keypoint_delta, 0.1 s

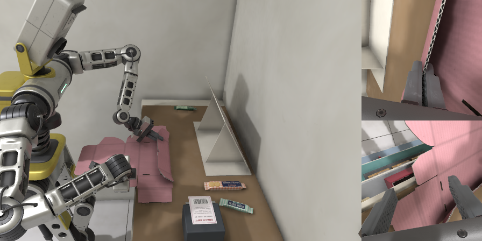R -158 708 744, -5 79 62, -6 -62 78, 70. L -54 767 1073, 81 58 7, -57 82 -5, 3. Base. Camera 808, 3 52 85, 100 -6 0

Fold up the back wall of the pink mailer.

R500501501499496505500504495 L501503503502495500497503500 B500500500
